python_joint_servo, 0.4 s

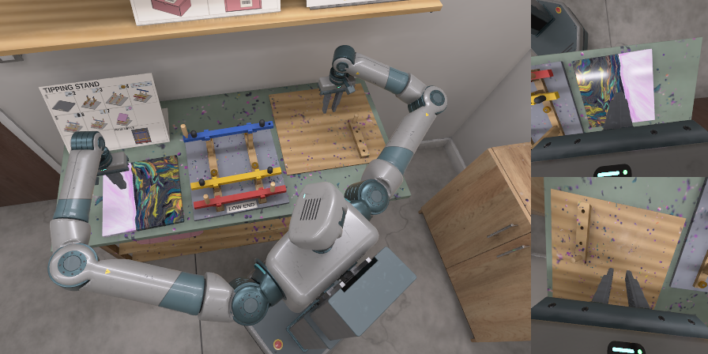R joints 113 79 -93 114 -77 106 -115, 455 -482 165, 0 1 -100, 46 89 1, 28. L joints 116 44 -108 84 108 -93 10, 659 334 184, 0 0 -100, 46 89 0, 0. Torso joints 606. Base. Camera -43 283 1228, 35 -30 -89, -63 -77 1
right.servo_j([1.972, 1.375, -1.618, 1.998, -1.344, 1.846, -2.012])
right.gripper.move(0.028)
left.servo_j([2.025, 0.771, -1.877, 1.468, 1.887, -1.620, 0.181])
left.gripper.move(0.000)
torso.move(0.606)
base.move(0.000, 0.000, 0.000)

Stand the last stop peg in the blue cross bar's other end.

right.servo_j([1.921, 1.583, -1.602, 1.944, -1.452, 1.870, -2.286])
left.servo_j([2.024, 0.770, -1.877, 1.467, 1.887, -1.620, 0.181])
